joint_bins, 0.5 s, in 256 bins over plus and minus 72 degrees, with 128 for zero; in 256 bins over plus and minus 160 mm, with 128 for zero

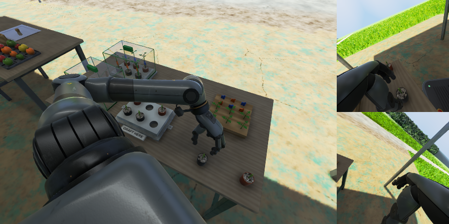R joints 59 93 -17 118 91 -93 44, 514 -304 1318, 0 0 -100, 100 0 0, 96, tips 17 -13 122, 29 106 123, 6 107 125, -18 107 121. L joints -3 71 -12 136 94 -65 -22, 366 185 938, -24 -10 -96, -38 92 0, 52, tips 17 -12 123, 27 -80 124, 6 -81 125, -13 -40 67. Torso joints 695. Base. Head 52 50. Camera 99 60 1446, 40 50 -77, 78 -62 0

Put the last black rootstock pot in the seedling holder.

128 128 128 128 128 128 128 255 128 128 128 128 128 128 128 128 128 128 128 128 132 126 123 127 125 128 130 138 128 128 128 128 128 128 128 128 128 128 128 128 128 128 128 128 128 128
